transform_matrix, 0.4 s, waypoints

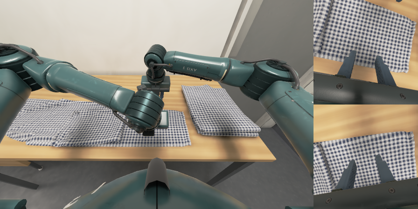R 506 5 951, 20 1 -98, 0 -100 -1, 40. L 360 23 945, 48 0 -88, 1 -100 0, 40. Base. Head 0 43. Camera 112 0 1281, 73 0 -68, 0 -100 0
right matrix: 0.979 -0.003 0.203 0.506 -0.005 -1.000 0.010 0.005 0.203 -0.011 -0.979 0.951; gripper: 0.040
left matrix: 0.880 0.005 0.475 0.360 0.003 -1.000 0.005 0.023 0.475 -0.002 -0.880 0.945; gripper: 0.040
base: 0.000 0.000 0.000
head: 0.001 0.752

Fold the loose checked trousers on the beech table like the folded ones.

right matrix: 0.979 -0.003 0.203 0.506 -0.005 -1.000 0.010 0.006 0.203 -0.011 -0.979 0.951
left matrix: 0.880 0.005 0.475 0.360 0.004 -1.000 0.004 0.024 0.475 -0.002 -0.880 0.945
base: 0.000 -0.056 0.000
